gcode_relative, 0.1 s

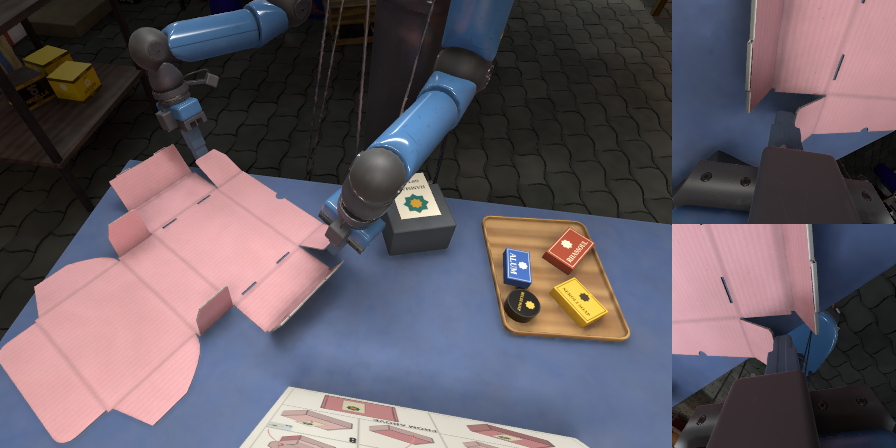R 370 -205 43, 1 30 -96, -1 -96 -30, 0. L 376 186 45, 1 -29 -96, -1 -96 29, 0. Base. Camera 721 452 638, -50 -39 -77, -63 78 2

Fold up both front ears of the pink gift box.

T1 G91 G1 X-0.2 Y12.2 Z8.3 A-0.5 B0.0 C0.1 S0.3
T2 G91 G1 X-0.2 Y-12.0 Z8.5 A0.5 B0.0 C-0.2 S0.3
